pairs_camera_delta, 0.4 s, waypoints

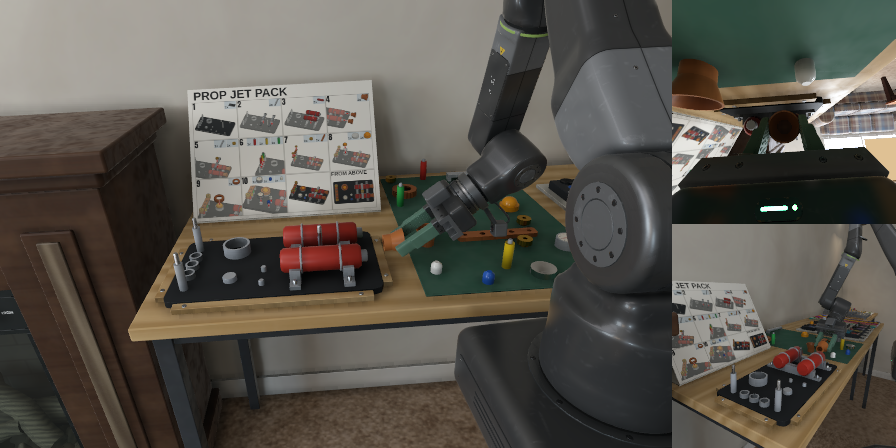R 114 29 758, -78 58 25, 6 46 -89, 41. Camera 1229, -4 -89 -45

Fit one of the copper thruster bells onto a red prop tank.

position x=-20 y=+22 z=-9 rotation rx=-0.6 ry=-1.7 rz=+3.6 grip=-10
